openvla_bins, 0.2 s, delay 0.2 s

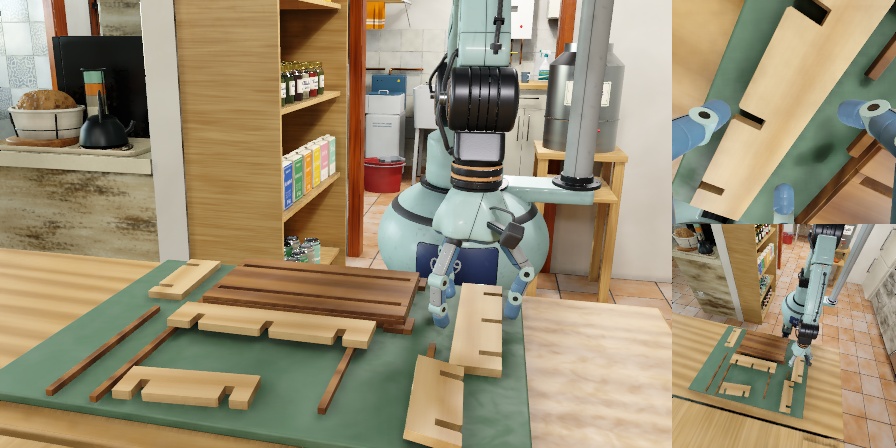R 164 99 802, -1 96 27, -97 -8 24, 89, tips 0 -53 147, 46 26 146, -45 26 146. Base. Camera 358, 0 -96 -27

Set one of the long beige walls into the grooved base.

128 131 130 128 128 128 160 128 128 128 128 128 128 128 128 128 128 128 128
